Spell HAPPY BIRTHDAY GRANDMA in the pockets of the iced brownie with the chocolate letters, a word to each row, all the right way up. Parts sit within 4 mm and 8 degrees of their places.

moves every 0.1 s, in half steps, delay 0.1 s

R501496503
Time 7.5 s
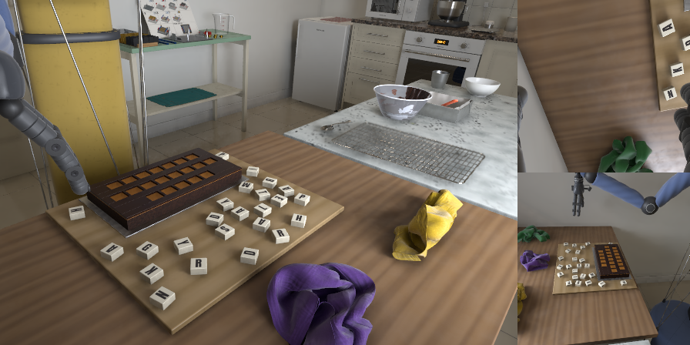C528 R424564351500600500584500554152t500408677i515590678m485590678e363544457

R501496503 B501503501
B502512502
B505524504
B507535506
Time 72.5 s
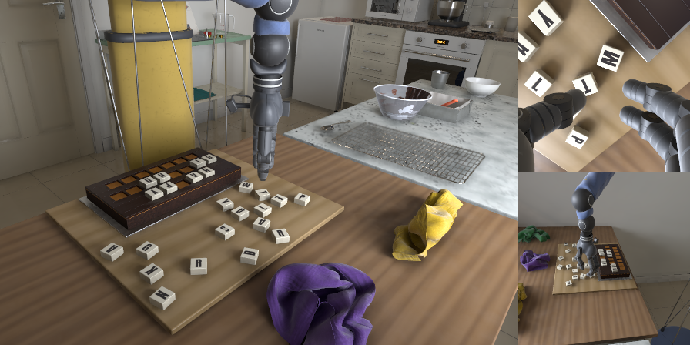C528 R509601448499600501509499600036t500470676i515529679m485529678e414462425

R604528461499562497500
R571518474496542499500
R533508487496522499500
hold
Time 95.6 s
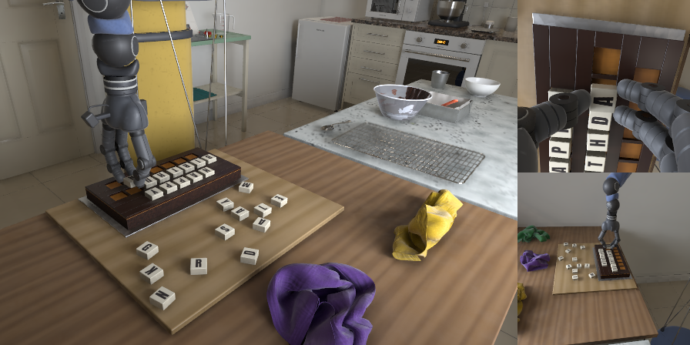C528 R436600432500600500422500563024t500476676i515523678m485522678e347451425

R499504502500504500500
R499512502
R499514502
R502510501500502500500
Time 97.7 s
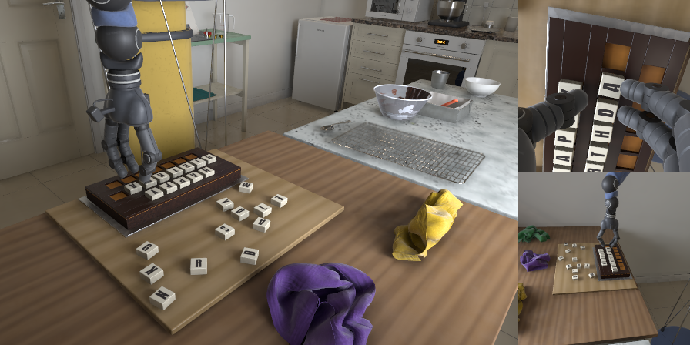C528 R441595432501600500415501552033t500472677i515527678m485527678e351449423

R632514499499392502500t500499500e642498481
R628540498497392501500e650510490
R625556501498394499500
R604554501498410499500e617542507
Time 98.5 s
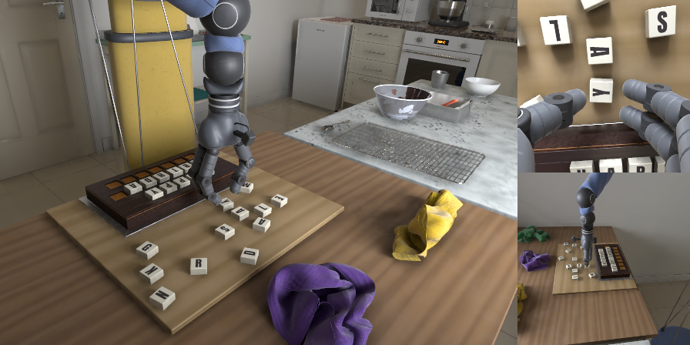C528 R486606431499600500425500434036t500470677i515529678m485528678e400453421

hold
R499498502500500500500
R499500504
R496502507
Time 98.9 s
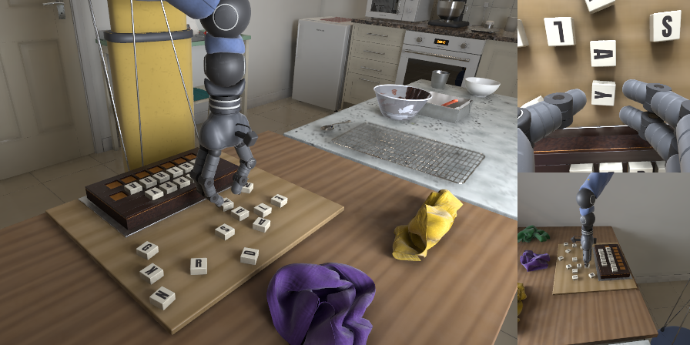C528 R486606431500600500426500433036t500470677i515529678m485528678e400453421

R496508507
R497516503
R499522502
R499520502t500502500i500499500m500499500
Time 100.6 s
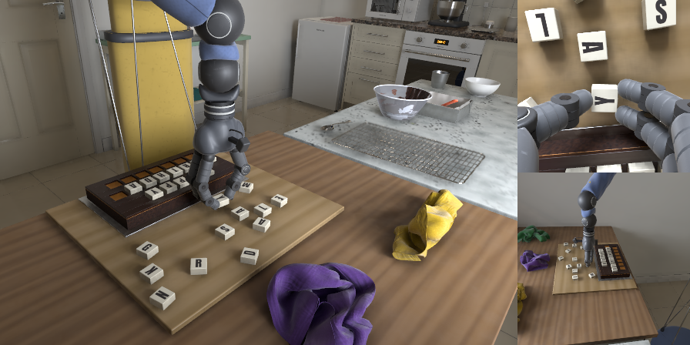C528 R482608431500600500420500440024t500477676i515523678m485524678e396455421

R366448488501604498500
R357474487502612501500e347500514
R357498489502612501500e357510523
R360506486502610501500e359508530
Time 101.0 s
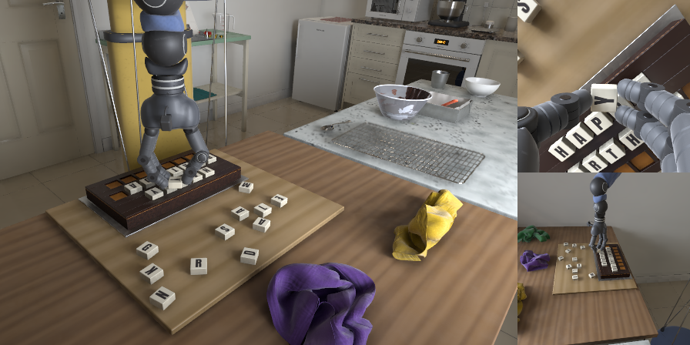C528 R456597429501600500400501505024t500477677i515523678m485523678e365452421

R384508489502592501500
R422506495500562500500
R461504498499532502500
hold
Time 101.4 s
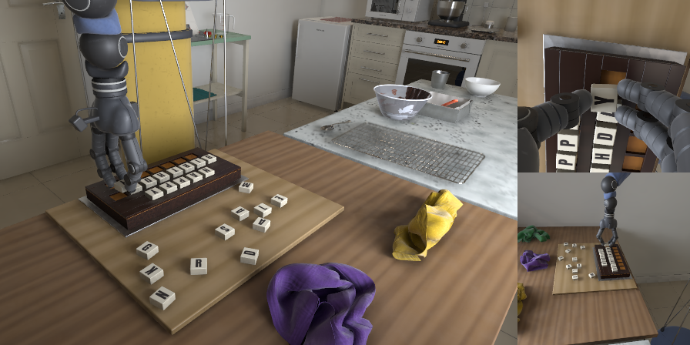C528 R433599426501600500424501565024t500477677i515523678m485523678e341454427

hold
R501498503500500500500
hold
hold
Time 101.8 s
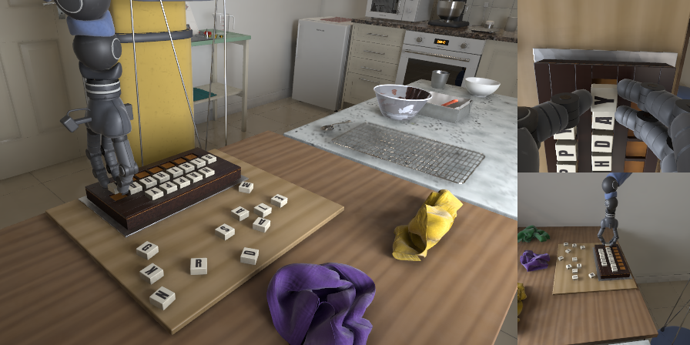C528 R431600426500600500427500569024t500477677i515523678m485523678e339454427

R499500504
R499508502
R499514502
R502512501
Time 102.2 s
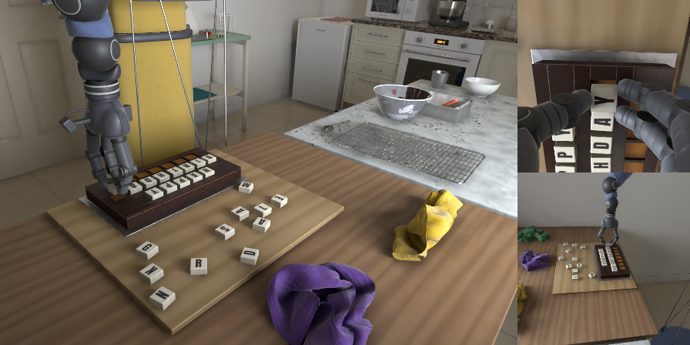C528 R430601426500600500427500569024t500477677i515523678m485523678e339454427

R501506503
R501502503m500496499
Rt500503499i500498499m500498499
Rt500499500i500501500m500501500
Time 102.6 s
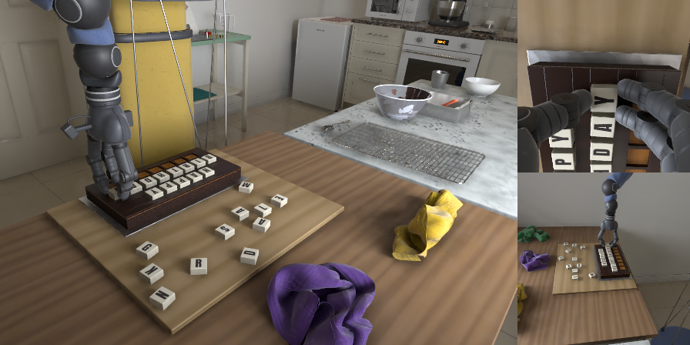C528 R430603426500600500427500569024t500477677i515523678m485523678e340456427

Rt500498500i500502500m500502500
Rt500497500i500503500m500503500
Ri500503500m500503500
Rt500498500
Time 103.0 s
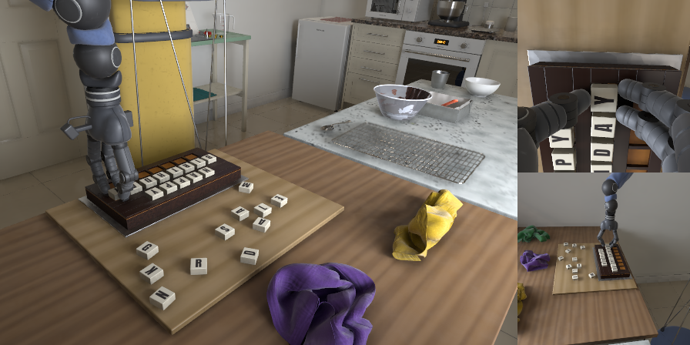C528 R430603425500600500427500569028t500475677i515524678m485525678e340456427

Ri500503500
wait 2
R501494503m500501500
R502486501500498500500i500500501
R506476495t500497500i500502500m500502500
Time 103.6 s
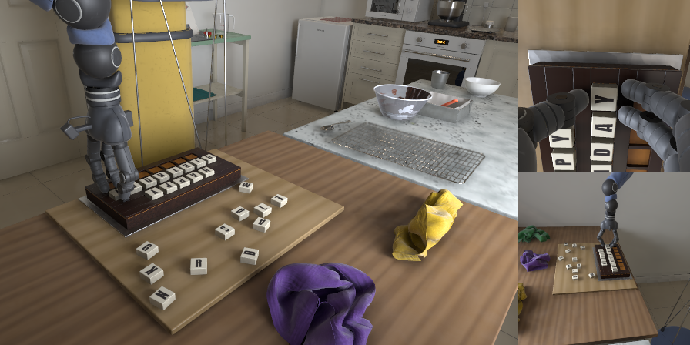C528 R430603426500600500427500569032t500473677i515527678m485527678e340456427

R522474469500494500500i500501500
R542478440500488500500m500501500e542490486
R563486411499482502500e572492478
R575496391499478502500e589500477
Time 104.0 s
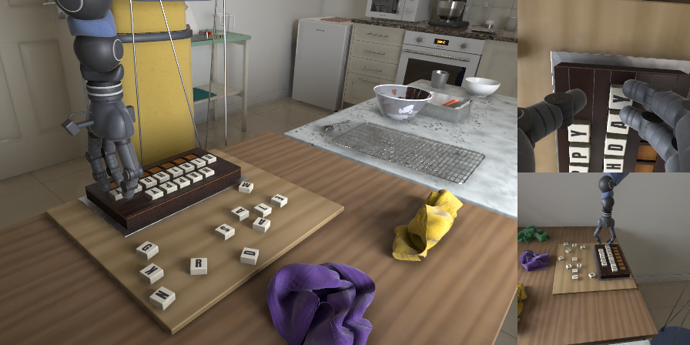C528 R435599419501600500424500565036t500470677i515529678m485529678e344454426

R578510388498478499500e596508479
R572524397498480499500e595516485
R550532427498486499500e578522491
R526530462498492499500
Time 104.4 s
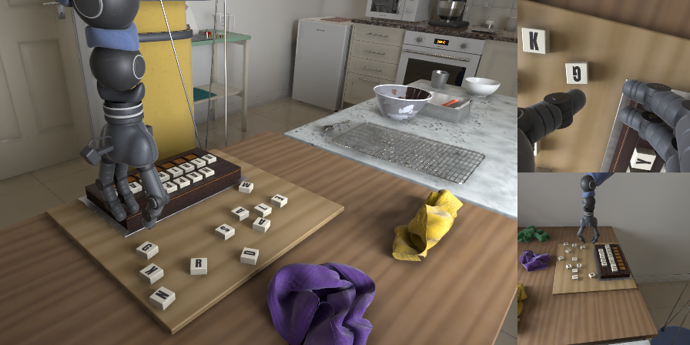C528 R451602396500600501415500552036t500470677i515529678m485529678e363454422

R509518486
hold
hold
hold
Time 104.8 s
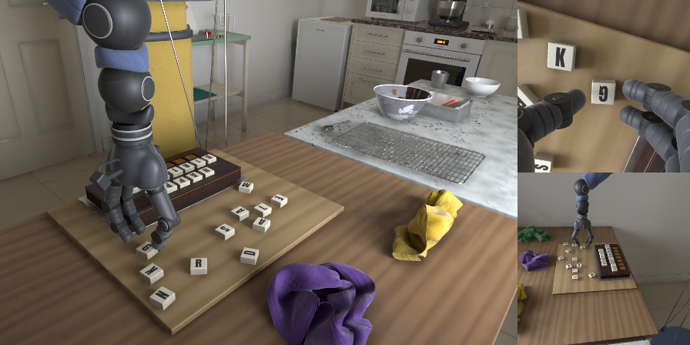C528 R454606390500600501413500549037t500470677i515529678m485529678e370457421

R501510504
R501524504
R499526504
R499518502t500505500i500495500m500496500
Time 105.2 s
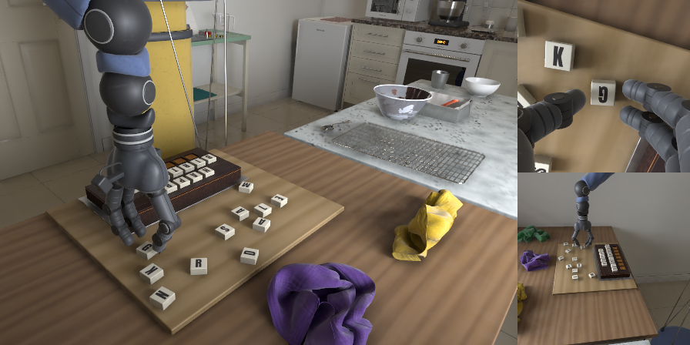C528 R454609391500600500413500549037t500470677i515529678m485529678e371458421

Rt500506500m500495500
Rt500506500i500495500m500495500
Rt500506500i500494500m500495500
Rt500506500i500494500m500495500
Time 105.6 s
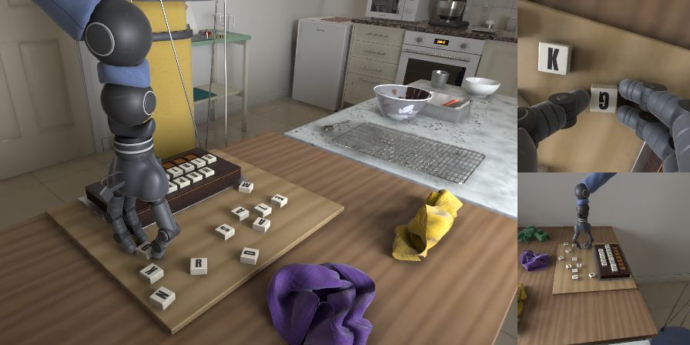C528 R454612391501600500413500549027t500475677i515524678m485525678e371460421

Rt500502499i500499499m500499499
Rt500505498i500497499m500497499
Rt500506497i500496498m500496498
hold
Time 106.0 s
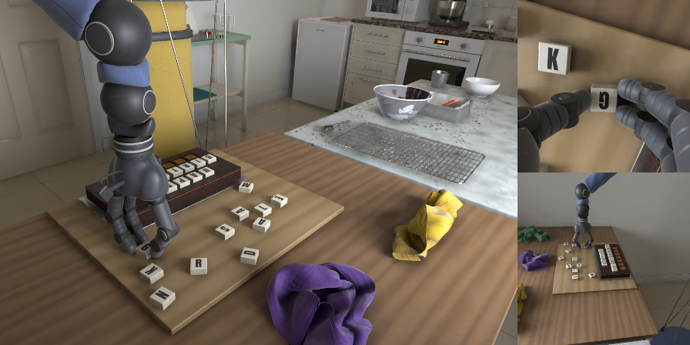C528 R454612391501600500413500549025t500476677i515523678m485524678e371460421

R500492506i500495498m500495499
R502470526498512499500
R503448551500528500500
R506436583500548500500
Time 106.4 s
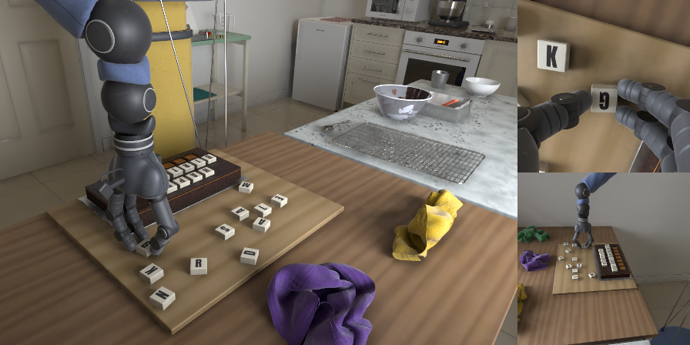C528 R454610392501600500415501552024t500477677i515523678m485523678e369459422

R506436609500562500500
R508452622502570501500
R510476624502572501500
R512496625502572501500
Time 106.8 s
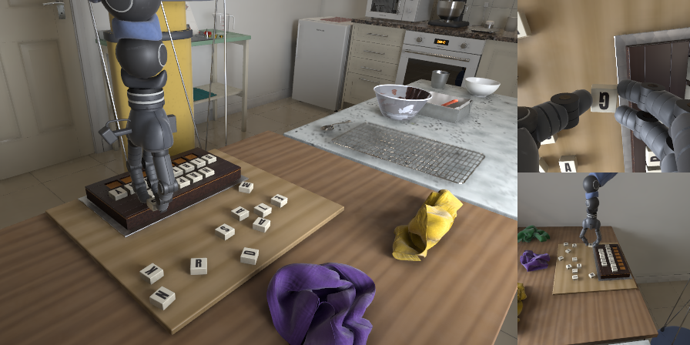C528 R455598413501600499443501582024t500477677i515523678m485523678e361457422

R510502624503572499500
R508500624503574499500
R508500624503572499500
R508502622502570501500
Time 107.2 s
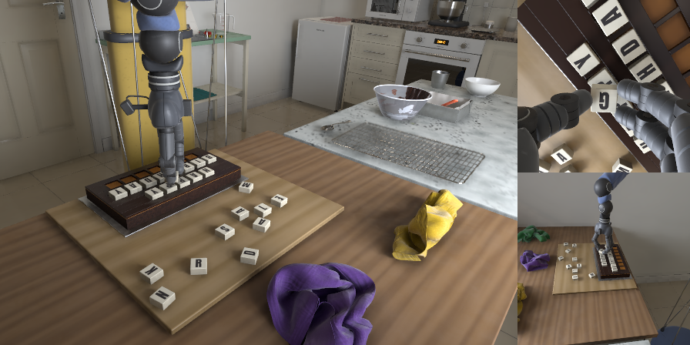C528 R457597438501600499492501600024t500477677i515523678m485523678e360464424

R511502621502570501500e530536503
R509506620503572499500e534534504
R510508618503570499500
R505506594502556501500
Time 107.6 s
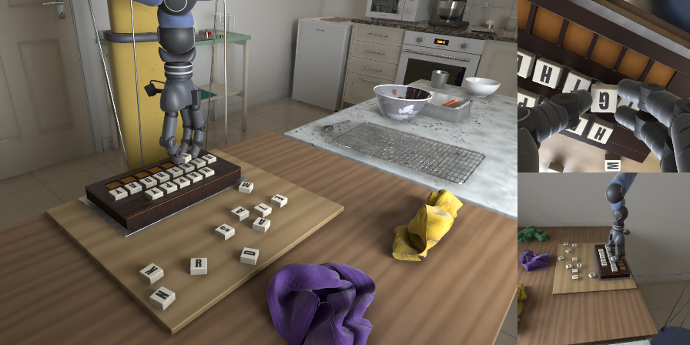C528 R459598463501600499542501591024t500477677i515523678m485523678e367472424

R505502564502536501500
R503500532502518501500
hold
R499498502
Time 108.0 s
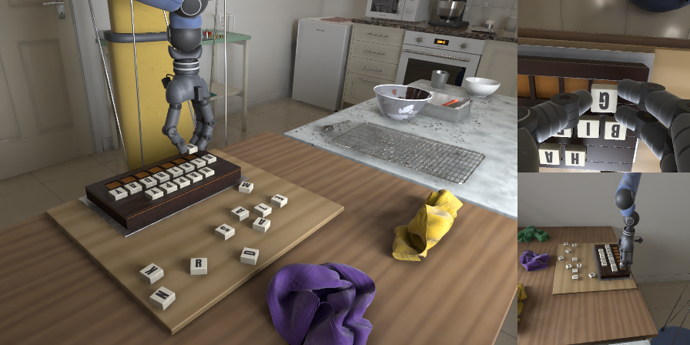C528 R460600477500600499567500574024t500477677i515523678m485523678e373478425

hold
R501498503
R503504503
R504512501500502500500
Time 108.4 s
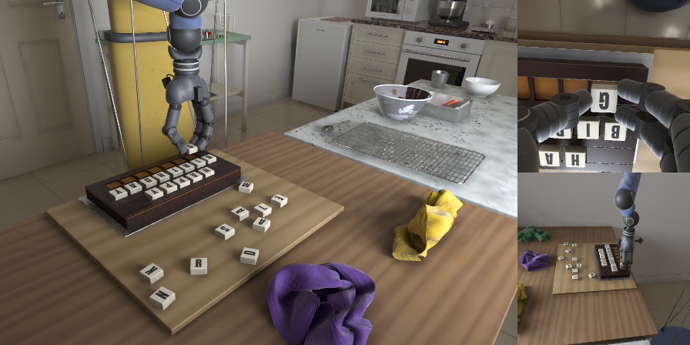C528 R460600477500600500567500574024t500477677i515523678m485523678e373478425

R502514501
R499510502
R499506504
Rt500504499i500497500m500496499
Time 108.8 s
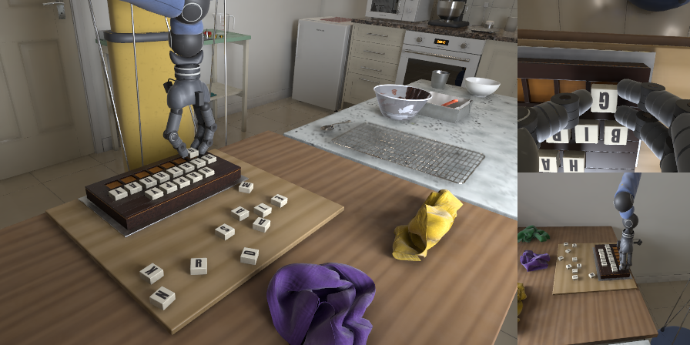C528 R460603477500600500568500574024t500477677i515523678m485523678e373479426

Rt500502500i500499500m500499500
Rt500499500i500501500m500501500
Rt500498500i500502500m500502500
Rt500497500i500503500m500503500
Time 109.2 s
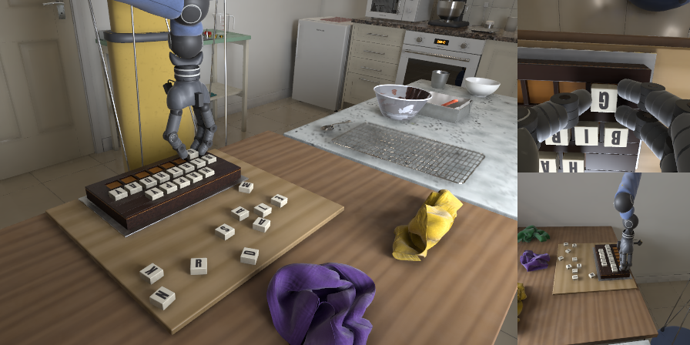C528 R460603477500600500568500574025t500476677i515523678m485524678e373480426

hold
hold
Ri500502500
hold
hold
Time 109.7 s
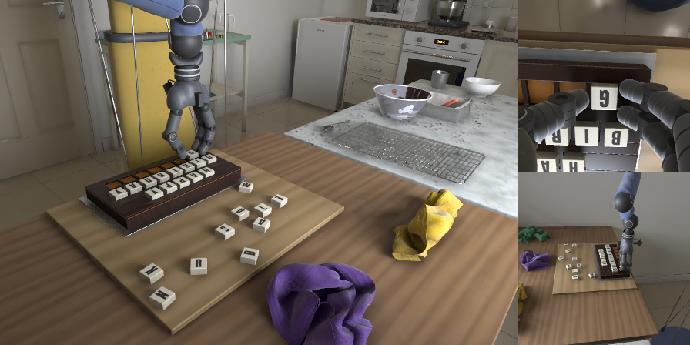C528 R460603477500600500568500574031t500473677i515526678m485526678e373480426

R509478492500506500500
R520460475500514500500t500497500i500503500m500504500
R542460444498532499500i500502500m500503500
R563474417500548500500e521478492
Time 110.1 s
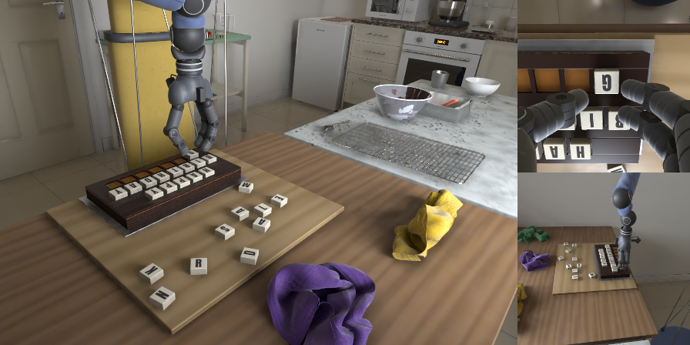C528 R463598473500600500573500569034t500472677i515528678m485528678e373477425

R579492394500560500500e533486494
R584506384500564500500e542500498
R586520384500566500500e550510501
R587524382499566497500
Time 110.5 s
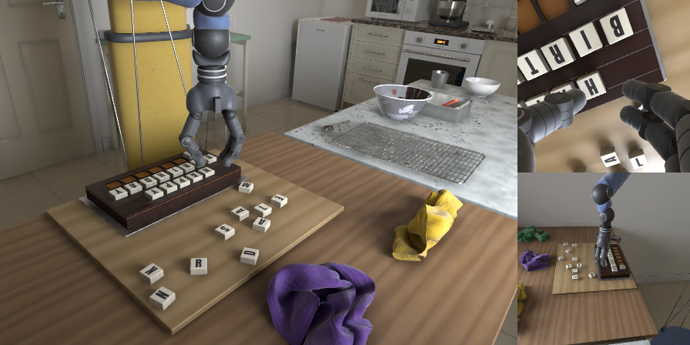C528 R479598451500600501595500531036t500470677i515528678m485529678e380475424

R587526382497566497500
R583524386498566499500
R579520393498562499500e576520513
R571516405496556499500e576514513
